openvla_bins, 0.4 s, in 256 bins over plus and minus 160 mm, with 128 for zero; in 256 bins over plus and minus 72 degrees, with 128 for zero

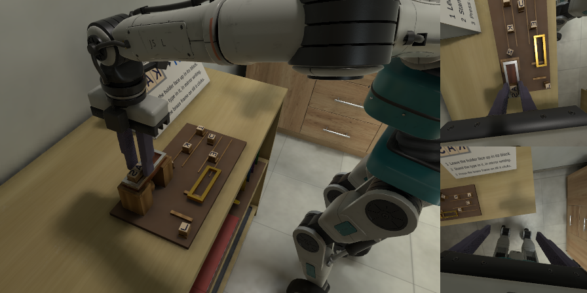R 205 -337 746, -5 73 68, 64 -49 59, 128. L -162 39 586, -6 73 68, 92 31 -26, 27. Base. Camera 545, 5 -73 -68

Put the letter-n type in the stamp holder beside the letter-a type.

128 128 128 128 128 128 255 128 125 125 128 128 128 66 128 128 128
